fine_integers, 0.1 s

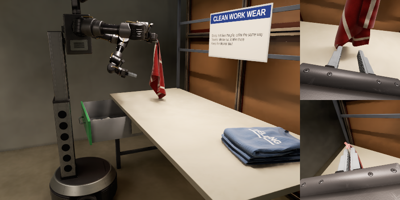R 655 -54 1324, 71 61 -34, 65 -76 0, 5. L 487 9 1044, 92 -22 -32, -24 -97 0, 40. Base. Camera 4 -1963 1340, 29 93 -24, 95 -30 -1
65458,-5411,132424,-21503,-7902,-15026,465,48731,910,104418,24227,-2865,17453,4040,0,0,0

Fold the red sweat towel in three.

65446,-5415,132447,-21488,-7945,-15045,0,48721,909,104422,24226,-2866,17455,4040,0,1,-3
